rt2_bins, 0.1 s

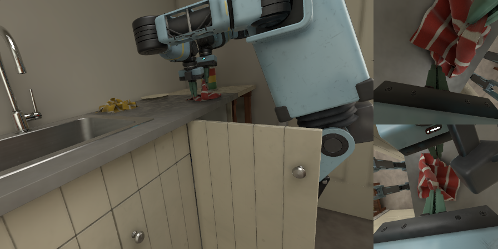R 411 -89 1002, -3 24 -97, 100 8 -1, 3. L 425 16 950, 2 -12 -99, -99 -14 -1, 2. Base. Camera -70 836 1064, 54 -80 -26, -84 -53 -12

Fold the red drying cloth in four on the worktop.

0 128 128 128 128 128 128 244 127 129 132 128 129 129 253 128 128 128
